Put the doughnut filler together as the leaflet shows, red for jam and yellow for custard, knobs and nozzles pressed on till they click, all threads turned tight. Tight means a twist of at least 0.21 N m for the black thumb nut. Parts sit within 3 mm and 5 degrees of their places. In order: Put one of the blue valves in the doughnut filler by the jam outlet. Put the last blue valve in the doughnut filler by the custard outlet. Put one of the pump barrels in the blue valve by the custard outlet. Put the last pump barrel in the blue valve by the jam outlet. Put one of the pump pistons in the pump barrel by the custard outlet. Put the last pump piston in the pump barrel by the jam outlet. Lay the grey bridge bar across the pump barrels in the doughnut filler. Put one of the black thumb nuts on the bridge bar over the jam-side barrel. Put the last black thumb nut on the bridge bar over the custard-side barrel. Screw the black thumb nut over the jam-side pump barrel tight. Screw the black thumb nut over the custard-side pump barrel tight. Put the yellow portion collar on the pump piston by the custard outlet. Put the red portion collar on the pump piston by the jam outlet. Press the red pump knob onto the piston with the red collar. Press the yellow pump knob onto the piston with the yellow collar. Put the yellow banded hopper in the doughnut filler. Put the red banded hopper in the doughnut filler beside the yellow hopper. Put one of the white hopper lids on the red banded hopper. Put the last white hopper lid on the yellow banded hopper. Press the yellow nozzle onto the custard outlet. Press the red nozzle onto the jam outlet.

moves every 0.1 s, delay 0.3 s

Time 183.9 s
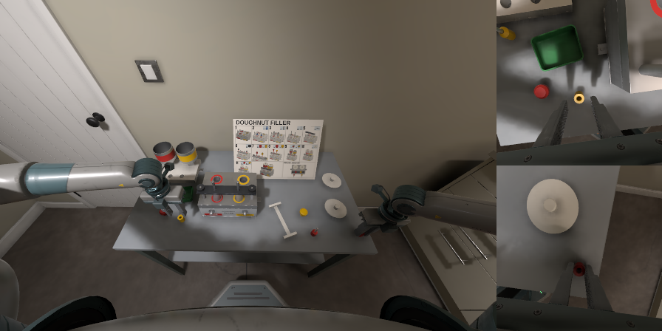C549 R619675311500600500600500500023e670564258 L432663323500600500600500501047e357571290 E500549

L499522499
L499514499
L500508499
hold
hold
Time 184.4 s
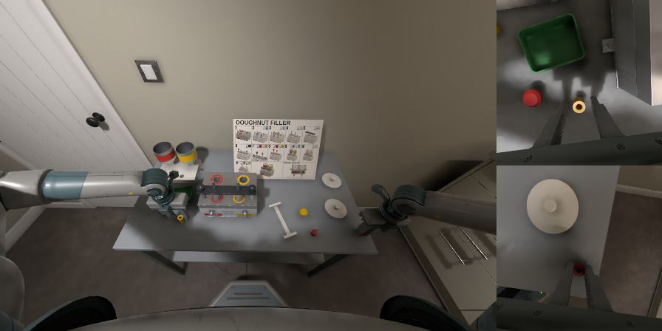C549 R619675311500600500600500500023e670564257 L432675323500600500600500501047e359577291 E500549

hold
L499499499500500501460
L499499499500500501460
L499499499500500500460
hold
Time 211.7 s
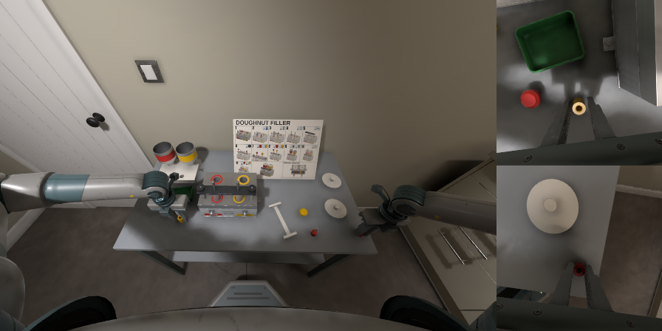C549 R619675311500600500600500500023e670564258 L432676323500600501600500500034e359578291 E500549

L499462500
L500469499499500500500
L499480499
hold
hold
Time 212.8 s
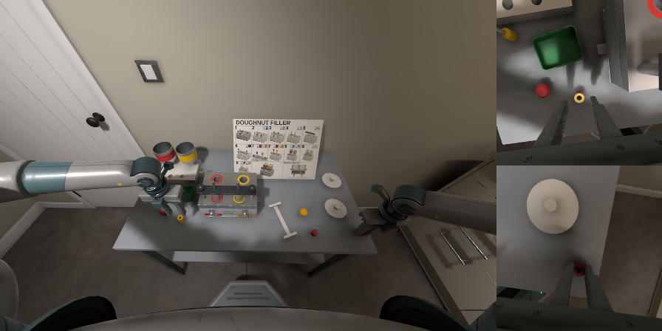C549 R619675311500600500600500500023e670564258 L432661323500600500600500500046e356570290 E500549

L500533499
L500530499
L500522499
L500514499
L499508499
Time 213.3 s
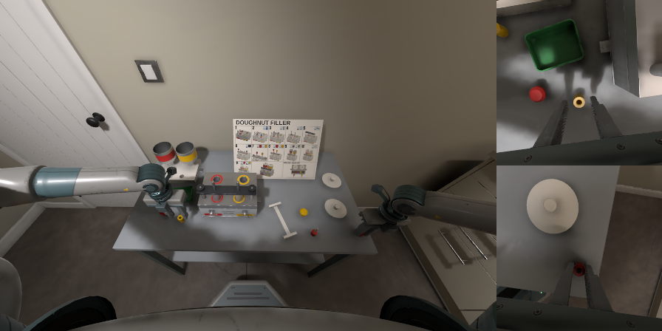C549 R619675311500600500600500500023e670564258 L432670323500600500600500500046e358574291 E500549

hold
hold
hold
L500499499500500500460
L500499499500500500460
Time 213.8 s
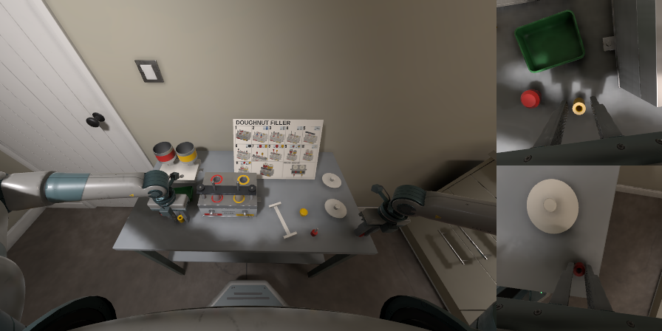C549 R619675311500600500600500500023e670564258 L432676323500600500600500500046e359578291 E500549

L500499499500500500460
L500499499500500500490
L499499499500500500490
L499499499500500500490
hold
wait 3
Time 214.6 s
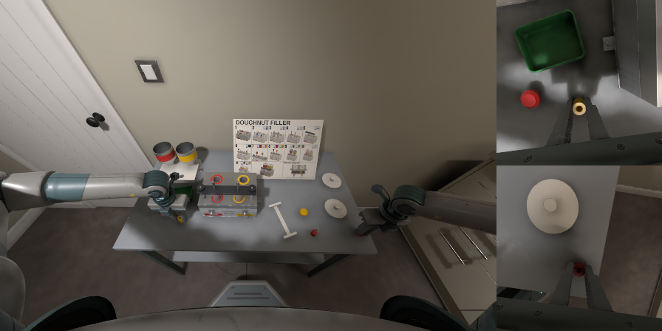C549 R619675311500600500600500500023e670564258 L432676323500600500600500500023e359578291 E500549

L500495499
L500490499
L500485499
L500484499
hold
L500493499
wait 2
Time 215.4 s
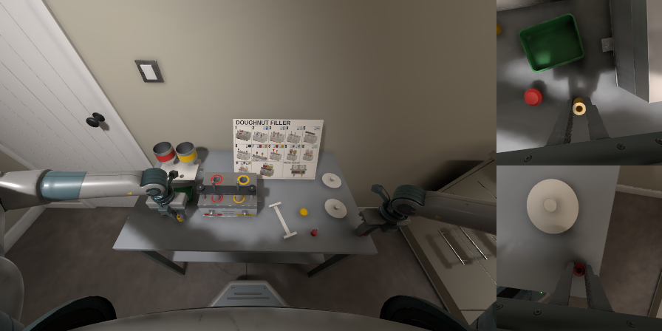C549 R619675311500600500600500500023e670564258 L432672323500600500600500500023e358576291 E500549

hold
hold
L499504500
L499508500
L499512500
L500512499
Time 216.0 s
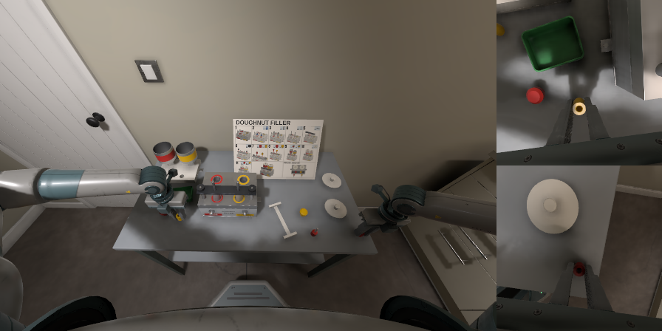C549 R619675311500600500600500500023e670564258 L432671323500600500600500500023e358575291 E500549

L500510499
L500508499
hold
hold
hold
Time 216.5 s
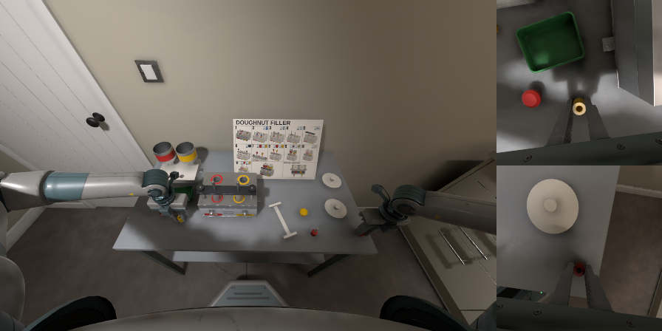C549 R619675311500600500600500500023e670564257 L432675323500600500600500500023e359577291 E500549

hold
L499500499500500500511
hold
hold
hold
L500498499
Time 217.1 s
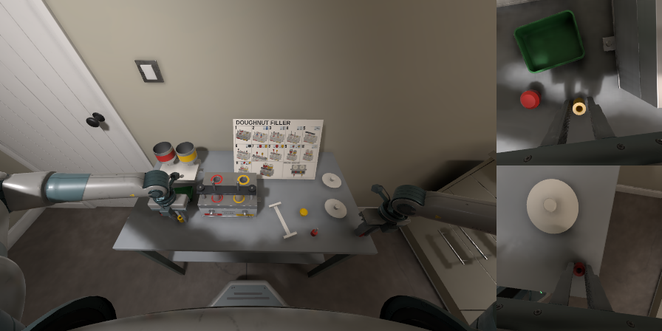C549 R619675311500600500600500500023e670564258 L432676323500600500600500500034e359578291 E500549

L500492499
L500485499500500500510e499491502
L499472499e496483501
L499462499501500500510
L499461499
L500468499
L500480499
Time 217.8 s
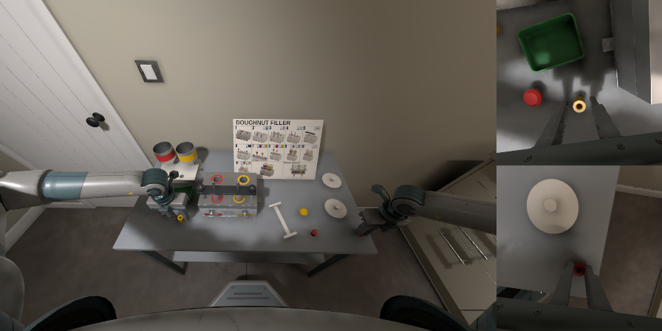C549 R619675311500600500600500500023e670564257 L432673323500600500600500500044e358576291 E500549

hold
hold
hold
hold
L500505499
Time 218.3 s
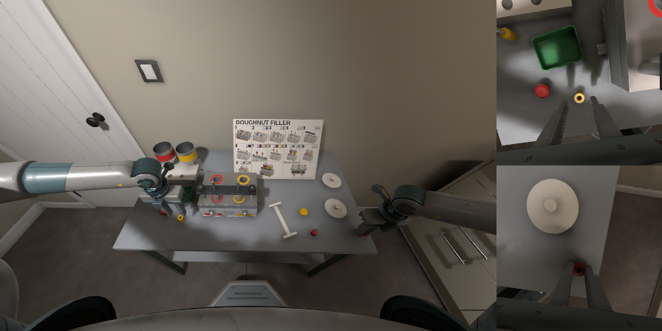C549 R619675311500600500600500500023e670564258 L432661323500600501600500500046e356570291 E500549

L500512499
L500523499
L499530500
L499533499
L499530499500500500500
L500522499
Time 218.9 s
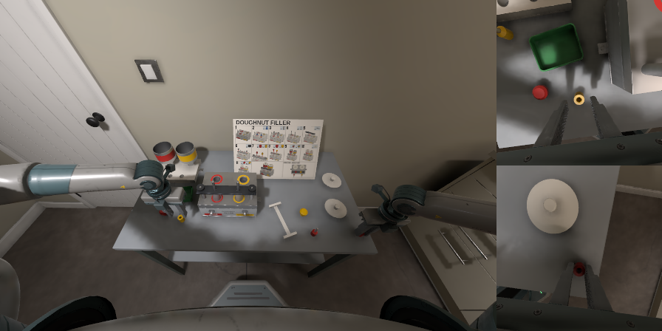C549 R619675311500600500600500500023e670564258 L432665323500600500600500500046e357572291 E500549

L500514499
L500507499
hold
hold
hold
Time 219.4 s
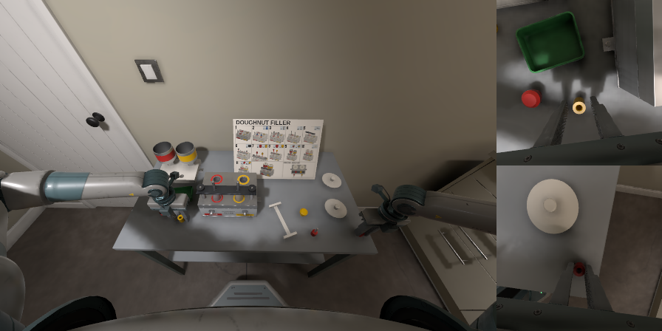C549 R619675311500600500600500500023e670564257 L432675323500600500600500500046e359577292 E500549

L499500499500500500460
L499500499500500500460
L499500499500500500460
L500499499500500500477
hold
hold
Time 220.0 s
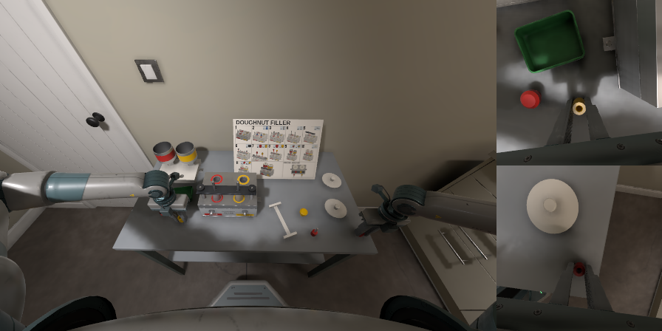C549 R619675311500600500600500500023e670564257 L432676323500600500600500500023e359578292 E500549

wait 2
L499495500
L499490499
L499486499
L499485499
L499488499
hold
L500497499
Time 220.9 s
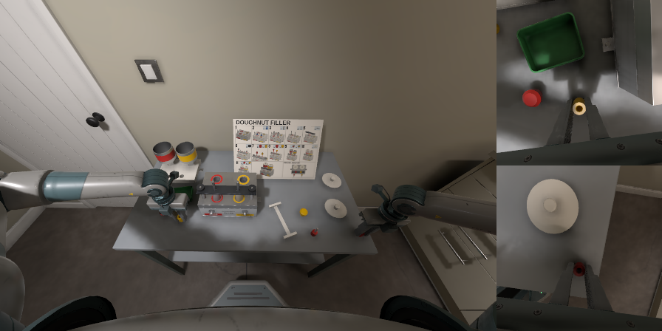C549 R619675311500600500600500500023e670564257 L432674323500600500600500500023e359577291 E500549

hold
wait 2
L500503499
L500507499
L500511499
L500512499
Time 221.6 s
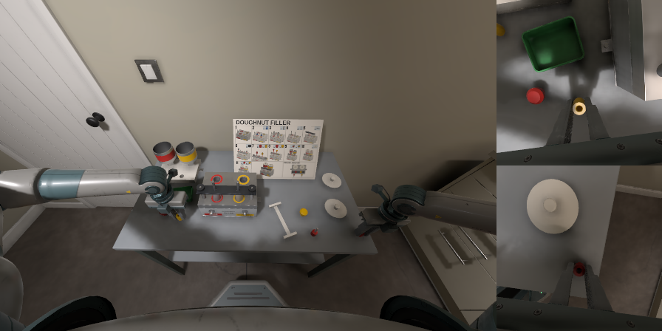C549 R619675311500600500600500500023e670564257 L432671323500600500600500500023e358575291 E500549

L499511499e503503503
L499508500
hold
hold
L500500499
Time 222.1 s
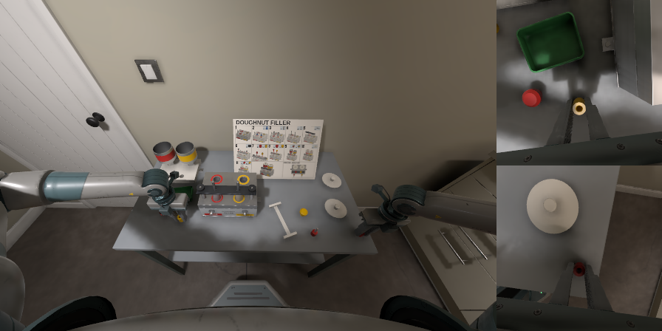C549 R619675311500600500600500500023e670564257 L432675323500600500600500500023e359577292 E500549

hold
hold
L500500499500500500511
hold
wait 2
L499496499
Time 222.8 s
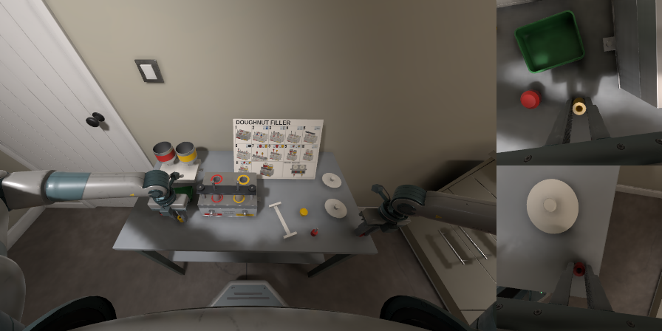C549 R619674311500600500600500500023e670564257 L432676323500600500600500500034e359577292 E500549

L499490499
L499478499500500500510
L500465499
L500460499500500500504
L500464499
L499474499
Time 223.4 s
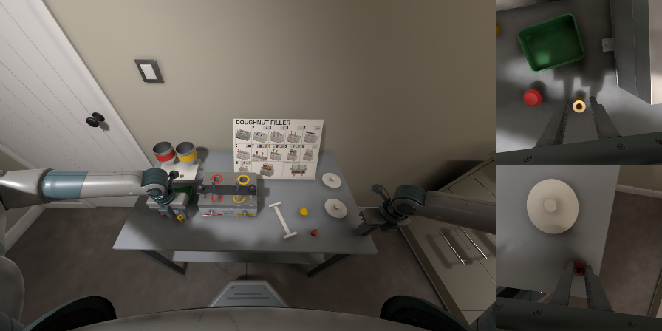C549 R619674311500600500600500500023e670564257 L432672323500600500600500500044e359576292 E500549

hold
hold
hold
hold
hold
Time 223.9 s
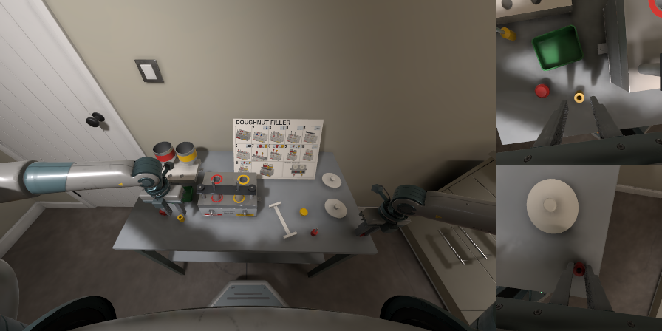C549 R619674311500600500600500500023e670564257 L432661323500600500600500500046e357571291 E500549

L500505499
L500512499
L500523499
L500530500
L500533499
L500530499e505513503
L500522499e504508503
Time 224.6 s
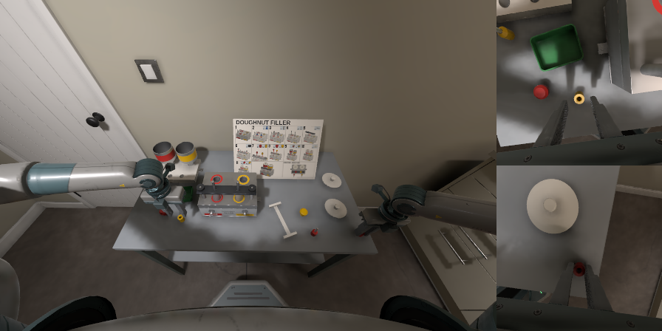C549 R619674311500600500600500500023e670564257 L432664323500600500600500500046e357572291 E500549

L500514499
hold
L499503499
hold
hold
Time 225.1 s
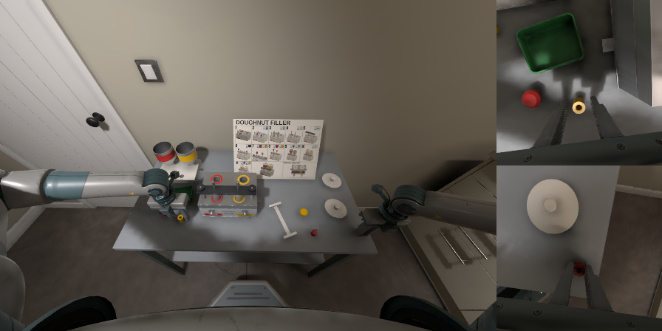C549 R619675311500600500600500500023e670564257 L432675323500600500600500500046e359577292 E500549

hold
L500500499500500500460
L500500499500500500460
L500500499500500500460
L500499499500500500490
L500499499500500500490
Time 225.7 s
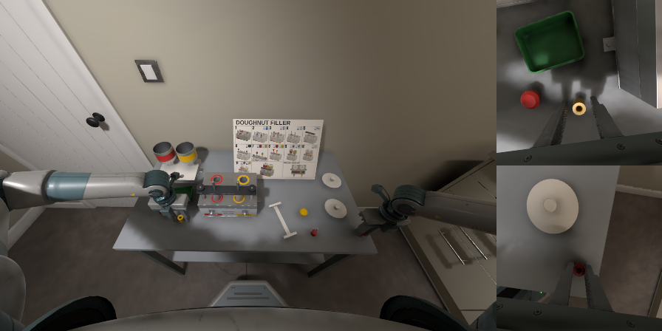C549 R619675311500600500600500500023e670564258 L432676323500600500600500500044e359577292 E500549

L500499499500500500490
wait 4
L499495499
L499490499
L499485499
L499485499
L499488498
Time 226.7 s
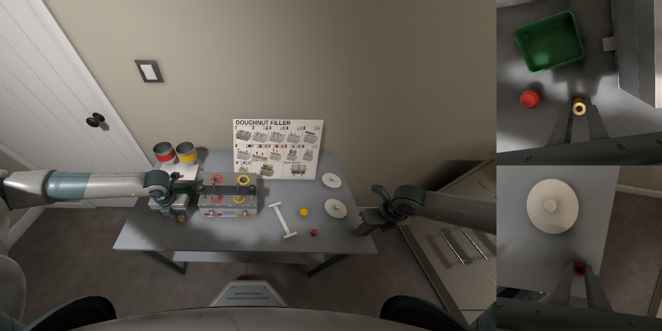C549 R619675311500600500600500500023e670564258 L432675323500600500600500500023e359577292 E500549

hold
hold
hold
hold
L500504500
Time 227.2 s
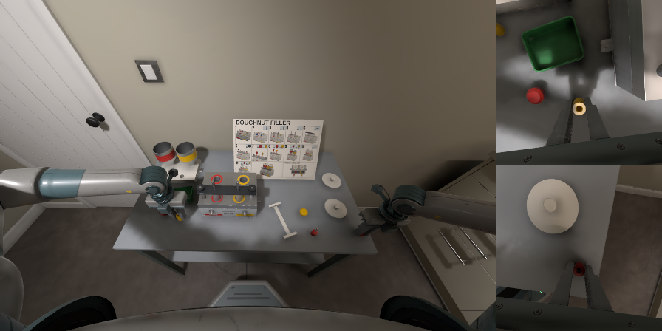C549 R619675311500600500600500500023e670564258 L432671323500600500600500500023e358575292 E500549

L500508500
L500511500
L500512499
L499510499
L499508499
L499505499
hold
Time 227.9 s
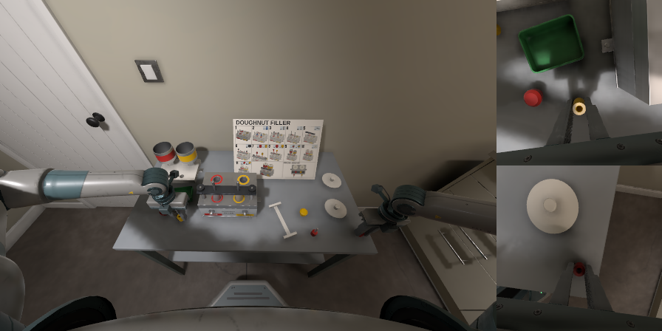C549 R619675311500600500600500500023e670564258 L432674323500600500600500500023e359577292 E500549

hold
hold
hold
L500500499500500499511
hold
hold
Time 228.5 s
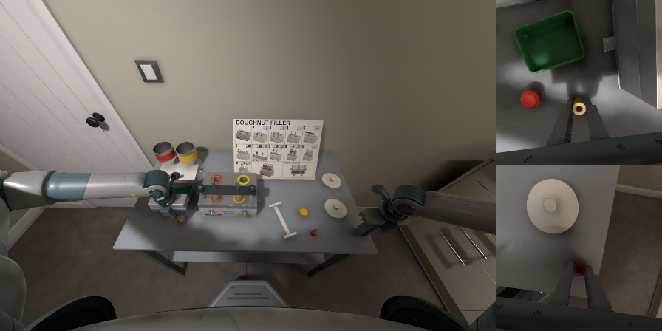C549 R619675311500600500600500500023e670564258 L432676323500600500600500500023e359578292 E500549

hold
L499498499
L499493499
L499485499500500500510
L500471500
L500461499500500500512
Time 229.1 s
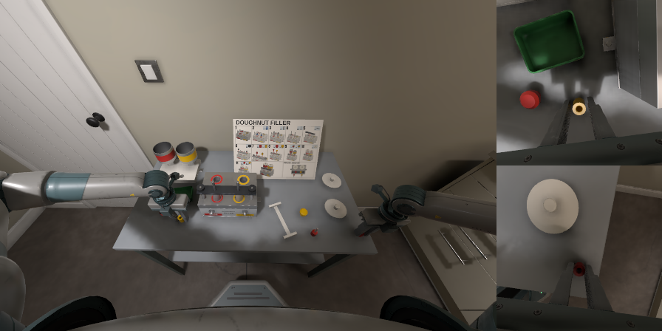C549 R619675311500600500600500500023e670564258 L432676323500600500600500500034e359578292 E500549

L500461499
L500468499
L499481499
hold
hold
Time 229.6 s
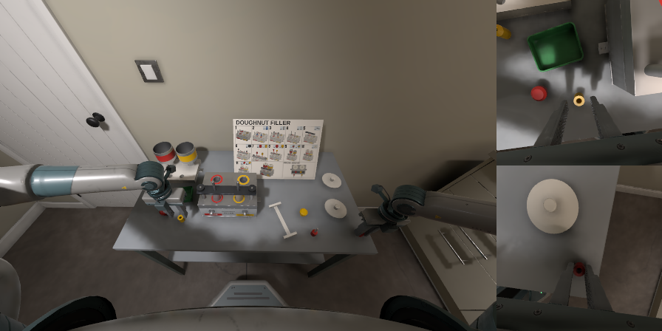C549 R619675311500600500600500500023e670564258 L432665323500600500600500500046e357573291 E500549

hold
hold
L500505499
L500512499
L500523499501500500500e505509504
L500530499
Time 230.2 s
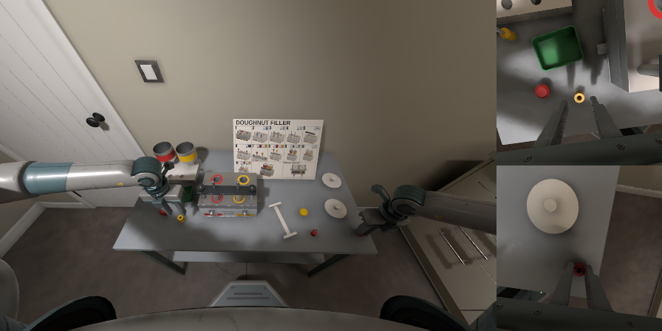C549 R619675311500600500600500500023e670564258 L432661323500600500600500500046e357571290 E500549

L500532499
L500529499
L500522499
L499515499
L499508499
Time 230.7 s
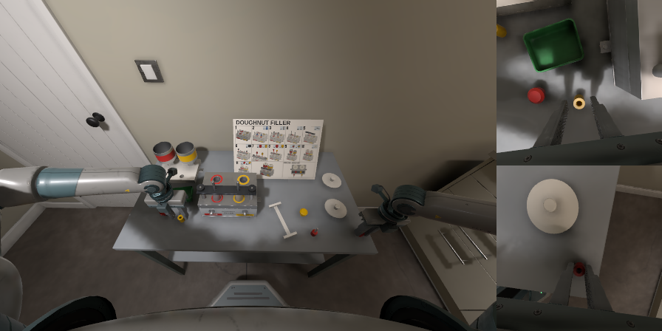C549 R619675311500600500600500500023e670564257 L432671323500600500600500500046e358574291 E500549

hold
hold
hold
L500499499500499500460
L500499499500499500460
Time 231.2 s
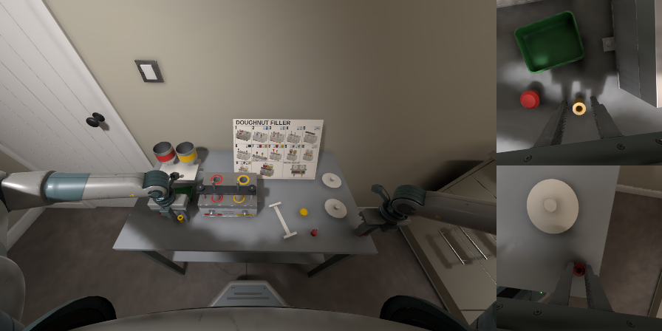C549 R619675311500600500600500500023e670564258 L432676323500600500600500500046e359578292 E500549

L500499499500500500475
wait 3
L499495499
L499490499
L499485499
L499485499
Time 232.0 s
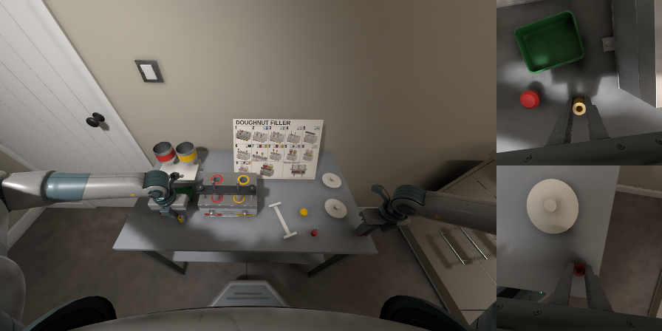C549 R619675311500600500600500500023e670564258 L432676323500600500600500500023e359578292 E500549

L499489499
hold
hold
L500498499
hold
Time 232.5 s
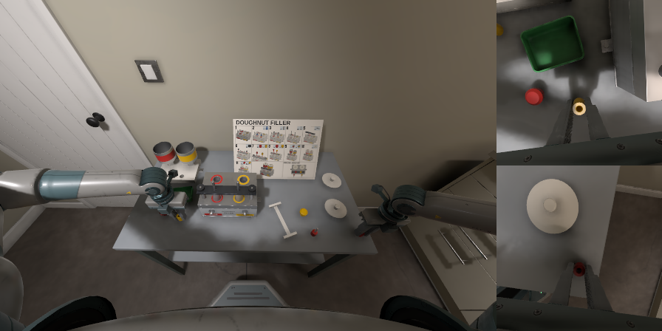C549 R619675311500600500600500500023e670564258 L432672323500600500600500500023e358575291 E500549

hold
L500503499
L500507500
L499511500
L499512500
L499510499
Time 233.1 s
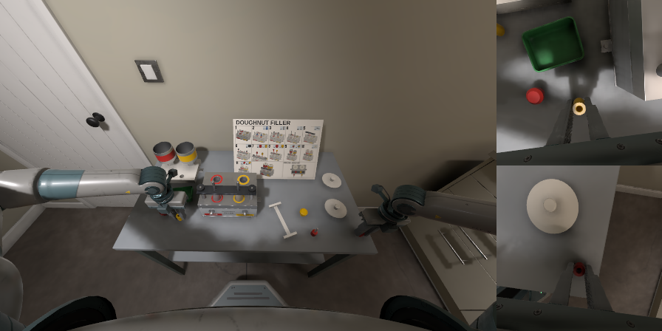C549 R619675311500600500600500500023e670564258 L432671323500600500600500500023e358575291 E500549

L499508499
hold
L500502499
hold
hold
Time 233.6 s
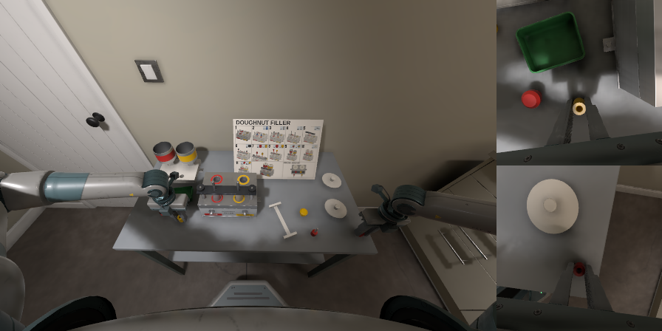C549 R619675311500600500600500500023e670564257 L432676323500600500600500500023e359577291 E500549

hold
L499499499500500501511
hold
hold
hold
L500499499
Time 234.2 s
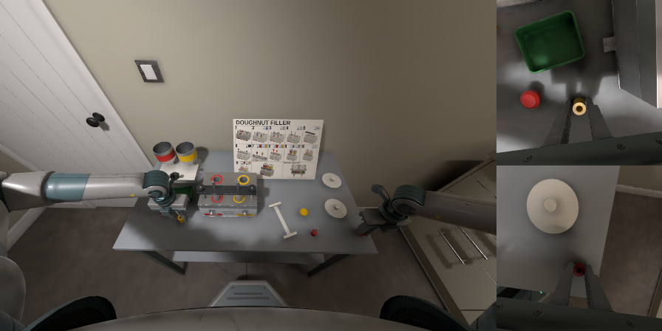C549 R619675311500600500600500500023e670564258 L432676323500600500600500500034e359578292 E500549

L500493499
L500485499500500500510
L499472499
L499462499500500500504
L500462499e494478500
L500468499e496481501
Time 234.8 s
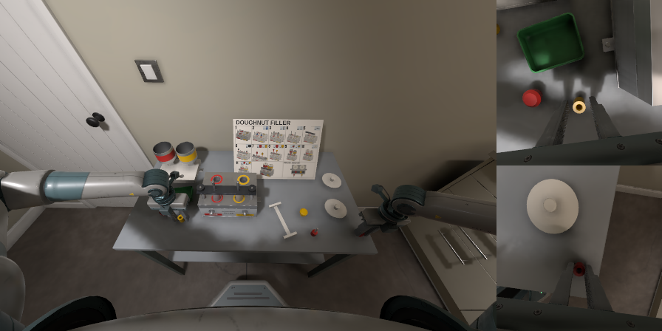C549 R619675311500600500600500500023e670564257 L432674323499600500600501500044e359577292 E500549

L500480498e499488502
hold
hold
hold
hold
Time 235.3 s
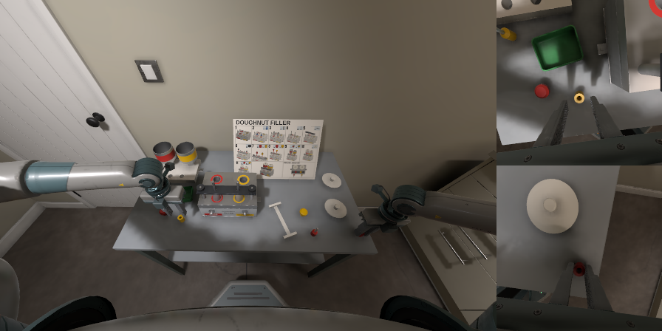C549 R619675311500600500600500500023e670564258 L432661323499600500600501500046e357570291 E500549

L500505500
L500512500500500499500
L500523500
L499531499
L499533499
L499530499
L500522499
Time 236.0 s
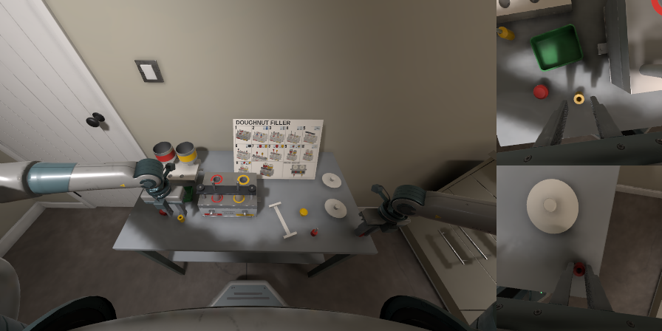C549 R619675311500600500600500500023e670564258 L432664323500600500600500500046e357571291 E500549

L500514499
L500507499
hold
hold
hold
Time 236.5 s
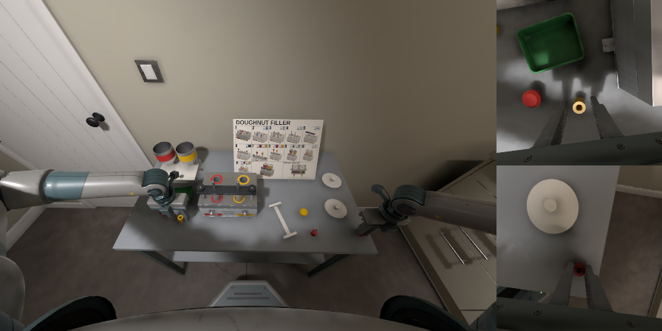C549 R619675311500600500600500500023e670564257 L432675323500600500600500500046e359577292 E500549

L499500499500500500460
L499500499500500500460
L499500499500500500472
hold
hold
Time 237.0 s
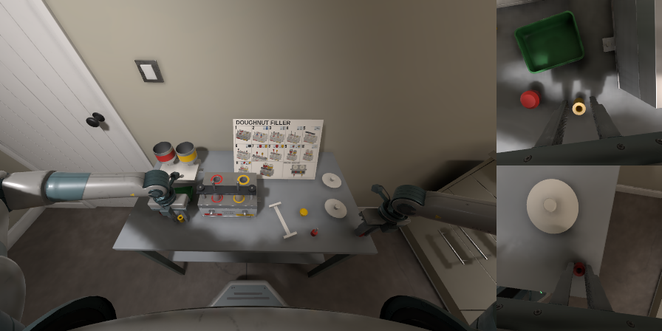C549 R619675311500600500600500500023e670564257 L432676323500600500600500500028e359578292 E500549

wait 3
L500495499
L500490499
L500485499
L499484499
L499488499
hold
